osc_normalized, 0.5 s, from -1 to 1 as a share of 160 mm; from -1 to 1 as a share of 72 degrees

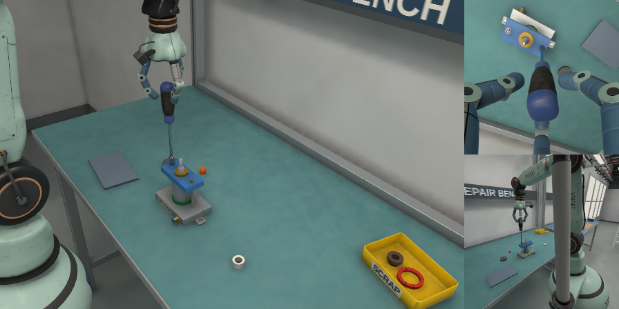R 363 41 1175, 0 0 -100, 12 99 0, 43, tips 0 -30 147, 25 15 147, -26 15 146. Base. Camera -123 -710 1591, 57 61 -55, 74 -67 3

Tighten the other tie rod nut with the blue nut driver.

[0.000, 0.000, 0.000, 0.002, 0.002, 0.706, 0.39, 0.000, 0.000, 0.000, 0.000, 0.000, 0.000, 0.000, 0.000, 0.000, 0.000, 0.000, 0.000]
